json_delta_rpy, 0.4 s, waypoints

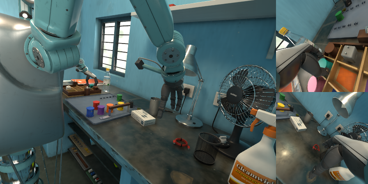R 302 -500 206, 0 0 -100, 100 0 0, 96, tips 15 -12 123, 21 106 124, 4 106 125. L 627 377 53, 5 0 -100, -79 62 -4, 31, tips 16 -22 124, 22 -67 125, 3 -69 125. Base. Camera -135 -672 376, 79 56 -25, 60 -79 13

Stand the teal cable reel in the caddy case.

{"right": {"position": {"x": 0.0, "y": -0.1, "z": 0.8}}, "left": {"position": {"x": 0.1, "y": -0.1, "z": 1.1}, "rotation": {"roll": -0.1, "pitch": 0.5, "yaw": 0.0}, "grip": 0.44, "thumb": {"thumb_x": 0.0, "thumb_y": 5.9, "thumb_z": 0.1}, "index": {"index_x": -0.1, "index_y": -8.1, "index_z": 0.1}, "middle": {"middle_x": 0.0, "middle_y": -6.0, "middle_z": 0.1}}, "base": {"forward": 0.1, "left": 0.5, "turn_left": 0.0}}
